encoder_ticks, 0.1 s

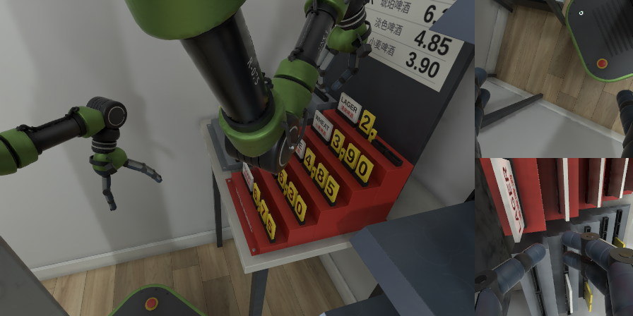R joints -2 25 108 -20 -104 -145, 598 -226 267, -2 13 -99, -75 66 10, 16, tips 0 -17 145, 12 16 147, -12 16 146. L joints 3 -29 114 2 -110 -40, 241 164 -28, 14 -44 -89, -83 43 -34, 126, tips 0 75 145, 12 -74 147, -12 -74 147. Torso joints 669. Base. Camera -70 -391 549, 65 43 -62, 55 -83 1
2030,2334,3282,1815,870,396,16,0,-17,145,12,16,147,-12,16,146,2086,1716,3343,2071,796,1591,126,0,75,145,12,-74,147,-12,-74,147,669,0,0,2048

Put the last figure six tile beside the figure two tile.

1954,2362,3201,1791,904,473,16,0,-16,145,12,16,147,-12,16,146,2086,1716,3342,2071,795,1591,126,0,75,145,12,-74,147,-12,-74,147,669,0,0,2048
